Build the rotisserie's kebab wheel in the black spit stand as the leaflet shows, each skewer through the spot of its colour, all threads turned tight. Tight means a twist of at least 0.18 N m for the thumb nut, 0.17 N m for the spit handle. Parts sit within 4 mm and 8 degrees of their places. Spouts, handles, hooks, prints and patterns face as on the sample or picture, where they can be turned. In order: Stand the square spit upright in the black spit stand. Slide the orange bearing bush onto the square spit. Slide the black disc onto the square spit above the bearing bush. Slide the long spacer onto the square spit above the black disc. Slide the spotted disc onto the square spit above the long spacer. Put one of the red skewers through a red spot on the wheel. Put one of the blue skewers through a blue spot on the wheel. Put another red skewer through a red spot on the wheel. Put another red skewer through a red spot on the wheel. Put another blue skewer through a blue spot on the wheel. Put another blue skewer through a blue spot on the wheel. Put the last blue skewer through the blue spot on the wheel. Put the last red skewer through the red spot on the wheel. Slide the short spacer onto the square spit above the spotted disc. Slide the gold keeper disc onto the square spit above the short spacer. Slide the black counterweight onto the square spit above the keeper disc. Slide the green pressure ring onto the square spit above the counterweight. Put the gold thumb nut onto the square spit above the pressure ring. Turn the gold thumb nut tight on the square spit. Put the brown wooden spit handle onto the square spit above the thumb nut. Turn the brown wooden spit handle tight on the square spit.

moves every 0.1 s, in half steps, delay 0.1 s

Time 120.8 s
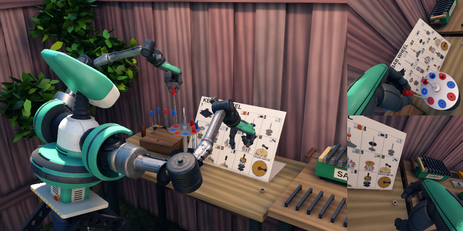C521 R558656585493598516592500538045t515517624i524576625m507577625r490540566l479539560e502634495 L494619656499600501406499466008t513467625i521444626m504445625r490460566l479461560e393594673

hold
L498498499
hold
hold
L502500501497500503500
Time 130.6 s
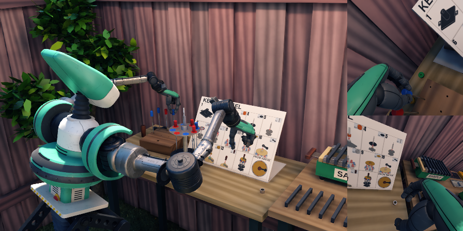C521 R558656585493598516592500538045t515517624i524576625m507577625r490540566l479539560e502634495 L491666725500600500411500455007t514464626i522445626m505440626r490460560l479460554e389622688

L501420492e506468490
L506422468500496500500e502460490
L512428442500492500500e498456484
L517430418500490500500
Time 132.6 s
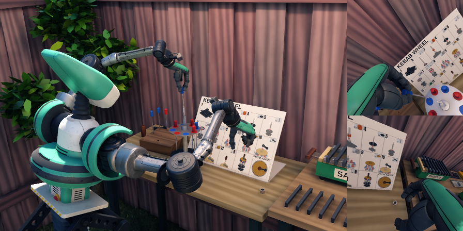C521 R558656585493598516592500538045t515517624i524576625m507577625r490540566l479539560e502634495 L504619661501600499426500433007t514465626i522445626m505440626r490460560l479460554e404591664

hold
hold
hold
L500498500
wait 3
L500500500500500506500
L503500499499500515500
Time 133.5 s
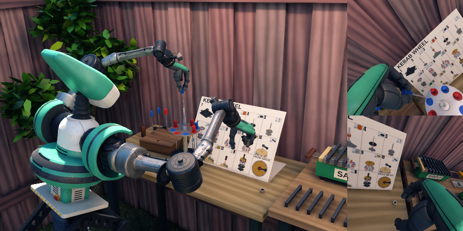C521 R558656585493598516592500538045t515517624i524576625m507577625r490540566l479539560e502634495 L504619661499600499426498433007t514465626i522445626m505440626r490460560l479460554e404591664

L503502497499500513500
L503504499
L500510500
L497514501
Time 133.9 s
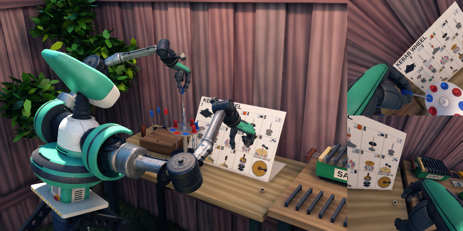C521 R558656585493598516592500538045t515517624i524576625m507577625r490540566l479539560e502634495 L504620661494600498426494433007t514465626i522445626m505440626r490460560l479460554e407592662

L497512501
hold
hold
hold
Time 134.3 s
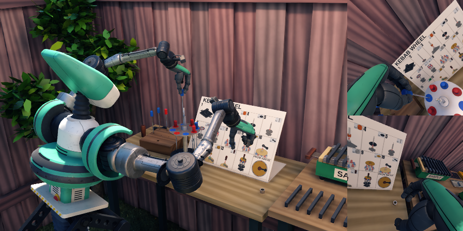C521 R558656585493598516592500538045t515517624i524576625m507577625r490540566l479539560e502634495 L504622661494600498426494433007t514465626i522445626m505440626r490460560l479460554e407592663

L500520500
L500546500
L500572500e493514519
L500586500e494516521
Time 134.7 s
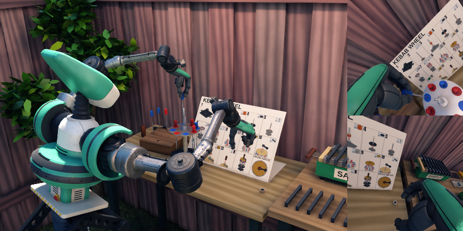C521 R558656585493598516592500538045t515517624i524576625m507577625r490540566l479539560e502634495 L504631661494600498426494433007t514465626i522445626m505440626r490460560l479460554e406594665

L500592500e498522523
L500586500e498524521
L498572499e501520515
L500550500
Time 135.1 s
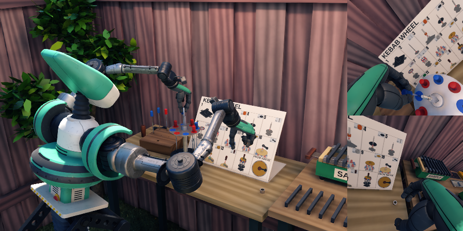C521 R558656585493598516592500538045t515517624i524576625m507577625r490540566l479539560e502634495 L504648661494600498426494433007t514465626i522445626m505440626r490460560l479460554e406599669

L500528500
L498518499
L498514499
L500516500
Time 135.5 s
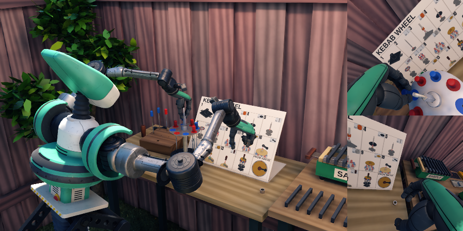C521 R558656585493598516592500538045t515517624i524576625m507577625r490540566l479539560e502634495 L504653661494600498426494433007t514465626i522445626m505440626r490460560l479460554e406600670

L500510500
hold
hold
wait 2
L500516500
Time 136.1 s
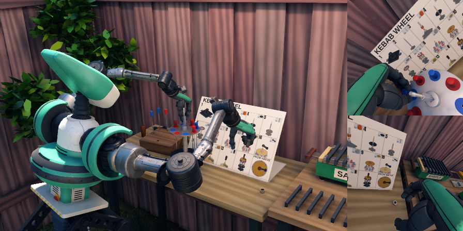C521 R558656585493598516592500538045t515517624i524576625m507577625r490540566l479539560e502634495 L504655661494600498426494433007t514465626i522445626m505440626r490460560l479460554e406601670

L500530500
L500524500
hold
L498500499
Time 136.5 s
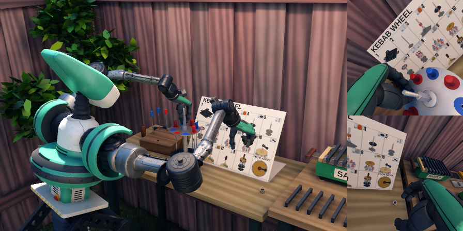C521 R558656585493598516592500538045t515517624i524576625m507577625r490540566l479539560e502634495 L504659661494600498426494433007t514465626i522445626m505440626r490460560l479460554e407602671

hold
hold
Lt501495499i499502499m500502499
L500498500t500498500i500501500m500501500
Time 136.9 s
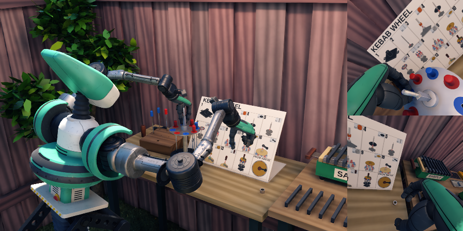C521 R558656585493598516592500538045t515517624i524576625m507577625r490540566l479539560e502634495 L504659661494600498426494433007t514465626i522445626m505440626r490460560l479460554e407602671

Lt500501500i500499500m500499500
L500494500t500501500i500499500m500499500
L500474500t500502500i500498500m500498500
L497452501t500503500i500498500m500497500
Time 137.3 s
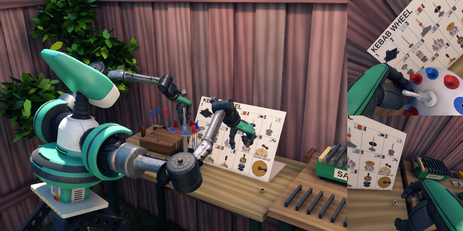C521 R558656585493598516592500538045t515517624i524576625m507577625r490540566l479539560e502634495 L504658661493600498426494433010t514466626i522443626m505438626r490460560l479460554e407602671

L489442513500502500500t500506499i500495499m500495499r500500501l500500501e482478497
L477448532500506500500t501509499i500490500m501491499r500500503l500500503
L462470560501514498500i501490500r500499503
L446496584499520497500m501497500r500499503l500500503
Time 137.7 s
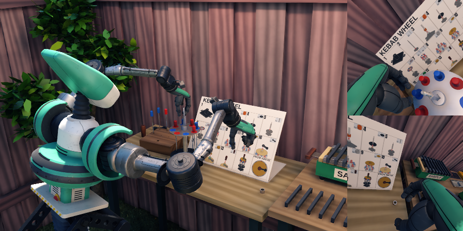C521 R558656585493598516592500538045t515517624i524576625m507577625r490540566l479539560e502634495 L501647665494600498424494435025t515473625i522435626m505431626r491460562l479461556e400599674

L436514598499522497500m501501500r500500503e412526556
L436520598501522496500i501499500l500500502e410530549
L435522595501522496500r499500502e418534541
L436524593501520498500l500500501
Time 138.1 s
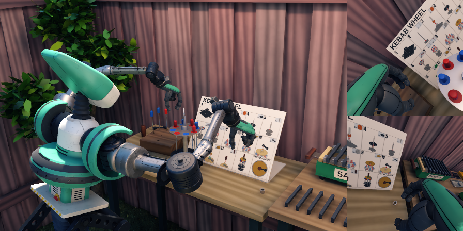C521 R558656585493598516592500538045t515517624i524576625m507577625r490540566l479539560e502634495 L488650685496600499415496448030t515476625i523431626m507431626r491460565l479461558e382606684

L437524596501520498500t500499500r500500501
L437524596499522497500
L437524596499522497500e438540517
L435524595501522496500e446534511
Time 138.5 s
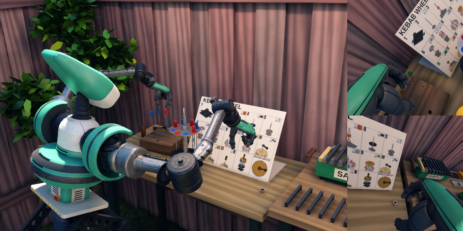C521 R558656585493598516592500538045t515517624i524576625m507577625r490540566l479539560e502634495 L476655704498600499408498462030t515475625i524431626m507431625r490460566l478461559e368615689

L438522594501522496500
L441526586501520498500
L458528565501516498500
L475530537501510498500
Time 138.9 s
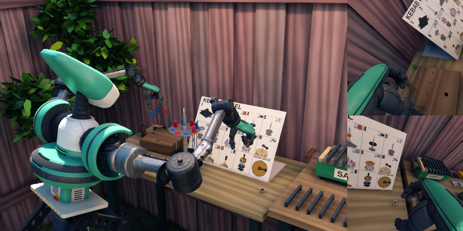C521 R558656585493598516592500538045t515517624i524576625m507577625r490540566l479539560e502634495 L463660723500600500403500476029t515475625i524431626m507431625r490460566l478461559e361622691

L490520515
hold
hold
hold
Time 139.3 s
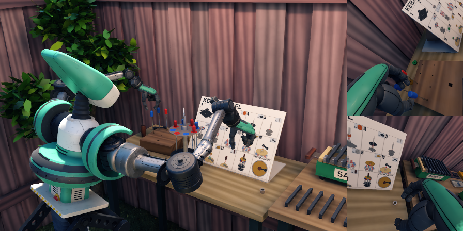C521 R558656585493598516592500538045t515517624i524576625m507577625r490540566l479539560e502634495 L461664726501600500402501479029t515475625i524431626m507431625r490460566l478461559e360624691

L500514500t500496500i500504500m500503500
L500528500t500494500i500506500m500505500
L498534499t500494500i500506500m500506500
L498528499t500494500i500506500m500506500
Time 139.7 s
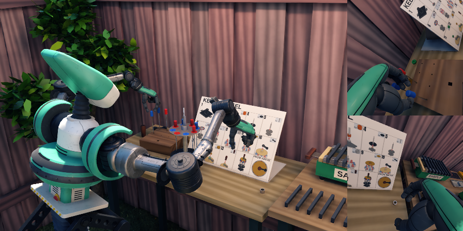C521 R558656585493598516592500538045t515517624i524576625m507577625r490540566l479539560e502634495 L461668726501600500402501478019t515470625i524436626m507435626r490460566l478461559e359625691

L500516500t500494500i500506500m500506500
Lt500494500i500506500m500506500
L501500498t500494500i500506500m500506500
Lt500499499i500507499m500501499
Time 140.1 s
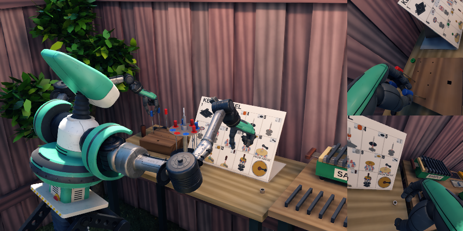C521 R558656585493598516592500538045t515517624i524576625m507577625r490540566l479539560e502634495 L461670726501600500402501478009t515466626i524443626m507440627r490460566l478461559e359626691

Lt501489497i498505498m499504499
Lt501487497i498503499m499506498
Lt500487496i498503499m499506498
Lt500487496i498506498
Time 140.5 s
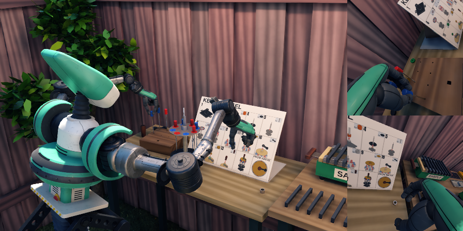C521 R558656585493598516592500538045t515517624i524576625m507577625r490540566l479539560e502634495 L461670726501600500402501478007t515464625i523444626m506440627r490460566l478461559e359626691

Lt499486495i498506498
Lm500505498
hold
hold
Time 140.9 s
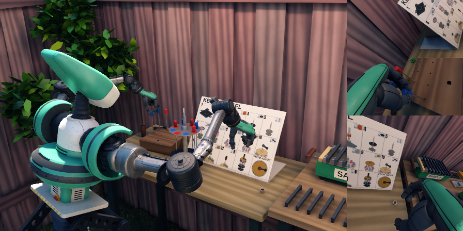C521 R558656585493598516592500538045t515517624i524576625m507577625r490540566l479539560e502634495 L461671726501600500402501478007t514463625i522444626m506439627r490460566l478461559e359626691

hold
hold
L500476500e503488499
L500452500e505478498
L500430500500502500500e508474495
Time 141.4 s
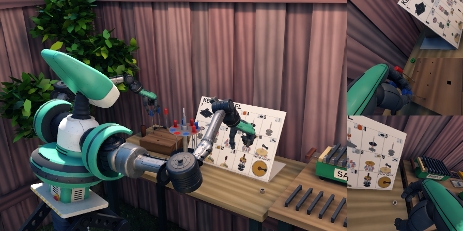C521 R558656585493598516592500538045t515517624i524576625m507577625r490540566l479539560e502634495 L461668726501600500402501478007t514463625i522444626m506439627r490460566l478461559e360624691

L500424496
L503424475499506502500
L508428452499510502500
L512434430502514501500
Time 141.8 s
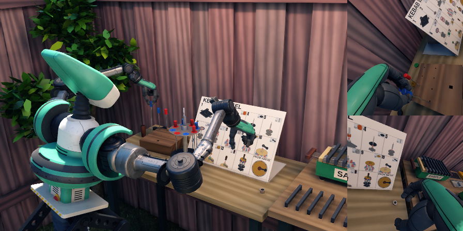C521 R558656585494598516592500538045t515517624i524576625m507577625r490540566l479539560e502634495 L462653723500600500402500481007t513463625i522444626m506439627r490460566l478461559e361619690

L514436415502516501500
L514436409499516502500e505470491
L515436407497518501500e511464489
L516436408499518502500e513470490
